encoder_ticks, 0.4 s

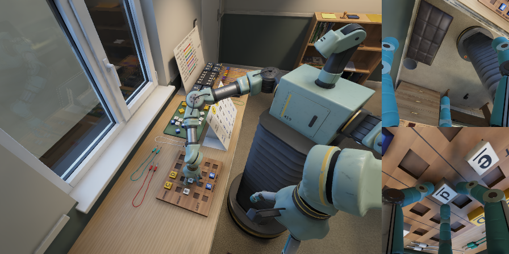R joints 79 33 -117 84 -125 68 -96, 530 -242 845, 9 -9 -99, 74 -66 13, 39, tips 0 -28 146, 24 13 147, -24 13 147. L joints 126 25 -107 63 -109 131 -101, 560 209 1352, 0 0 -100, 0 -100 0, 142, tips 0 82 147, 71 -41 147, -71 -41 147. Torso joints 491. Base. Camera 776 196 1820, -37 -58 -73, -81 59 -6
2943,2423,717,3008,625,2826,955,39,0,-28,146,24,13,147,-24,13,147,3480,2336,831,2766,813,3535,899,142,0,82,147,71,-41,147,-71,-41,147,491,0,0,2048

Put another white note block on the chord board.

2990,2502,711,3106,617,2850,977,43,0,-30,146,26,14,147,-26,15,147,3480,2336,831,2768,813,3535,901,142,0,82,147,71,-41,147,-71,-41,147,491,0,0,2048
